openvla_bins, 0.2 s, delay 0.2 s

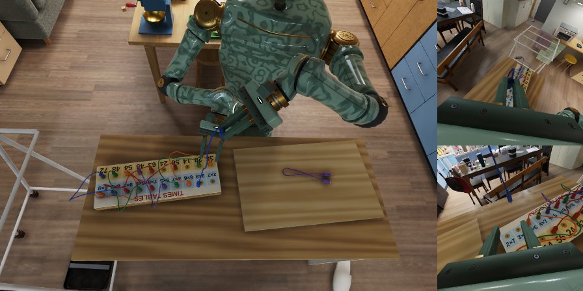R -33 40 896, -23 97 4, -97 -23 6, 45. L 17 -35 595, -78 54 31, -41 -82 40, 13. Base. Camera 1849, 4 -46 -89

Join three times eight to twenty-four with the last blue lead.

128 128 128 128 128 128 103 122 131 126 126 126 134 0 128 128 128
